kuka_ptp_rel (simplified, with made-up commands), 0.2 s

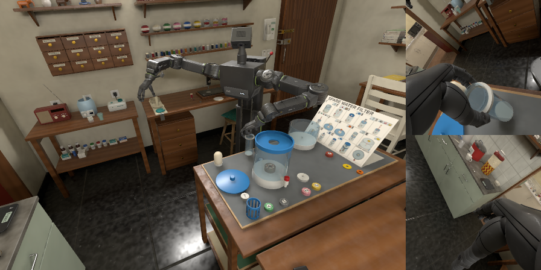R joints 124 58 -116 84 -89 61 -154, 611 -355 1133, 1 0 -100, 100 0 1, 81, tips 13 -10 103, 18 89 104, 3 90 105, -11 90 102, -24 88 86. L joints 50 84 -64 125 102 -51 -41, 379 250 925, 0 0 -100, -31 95 0, 53, tips 13 -7 105, 20 -73 106, 5 -73 105, -8 -34 50, -18 -33 45. Torso joints 722. Base. Camera 1333 706 1570, -65 -56 -52, -62 78 -7

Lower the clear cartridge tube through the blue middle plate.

L: PTP_REL {A1 4.50, A2 -1.20, A3 3.75, A4 1.58, A5 -2.26, A6 -4.14, A7 12.61}
L: GRIP(38.5)
L: SET_ring({ring_x 0.0, ring_y 0.1, ring_z -1.1})
L: SET_little({little_x -0.2, little_y 0.0, little_z -1.1})
